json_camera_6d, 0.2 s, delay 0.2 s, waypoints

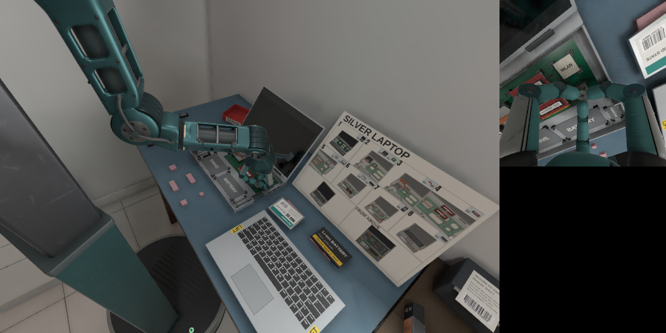R 29 58 780, -5 72 69, -42 61 -67, 14, tips 0 -16 136, 13 8 136, -13 8 136. Base. Camera 1419, 8 -69 -72
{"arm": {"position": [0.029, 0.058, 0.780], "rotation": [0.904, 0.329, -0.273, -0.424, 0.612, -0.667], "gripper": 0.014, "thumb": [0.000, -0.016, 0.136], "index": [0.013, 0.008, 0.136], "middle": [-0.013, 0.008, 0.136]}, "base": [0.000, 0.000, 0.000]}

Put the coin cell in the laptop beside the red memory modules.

{"arm": {"position": [0.029, 0.061, 0.783], "rotation": [0.905, 0.318, -0.283, -0.422, 0.592, -0.686], "gripper": 0.000, "thumb": [0.000, -0.012, 0.134], "index": [0.007, 0.004, 0.132], "middle": [-0.006, 0.004, 0.131]}, "base": [0.000, 0.000, 0.000]}
